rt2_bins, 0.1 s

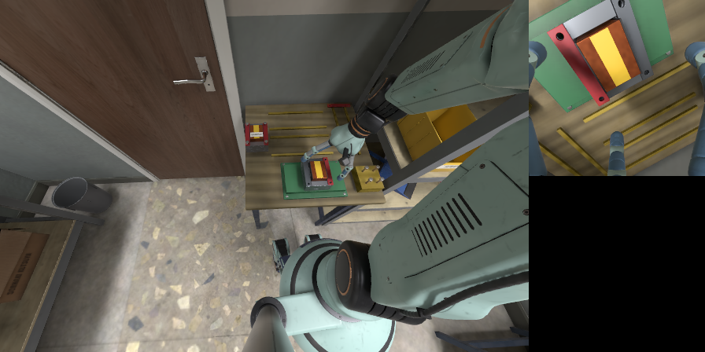R 305 -39 979, 1 28 -96, 86 49 15, 139, tips 0 -78 147, 66 38 147, -68 39 147. Base. Camera 33 202 1492, 42 -6 -91, -13 -99 0

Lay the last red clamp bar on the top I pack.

0 138 122 133 127 127 142 5 128 128 128 128 128 128 128 128 128 128 128 128
